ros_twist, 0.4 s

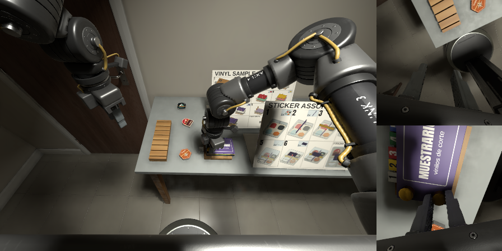R 466 -98 52, 0 0 -100, -93 -37 0, 21. L 410 210 311, 0 0 -100, -64 -77 1, 40. Base. Head 0 50. Camera 127 0 619, 64 0 -77, 0 -100 0

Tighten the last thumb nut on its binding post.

right_twist: {linear: {x: 0.000, y: 0.000, z: -0.001}, angular: {x: 0.01, y: 0.00, z: -1.34}}
right_gripper: {position: 0.000}
left_twist: {linear: {x: 0.000, y: 0.000, z: 0.000}, angular: {x: 0.00, y: 0.00, z: 0.00}}
left_gripper: {position: 0.040}
cmd_vel: {linear: {x: 0.000, y: 0.000}, angular: {z: 0.000}}
head: {pan: 0.00, tilt: 0.00}
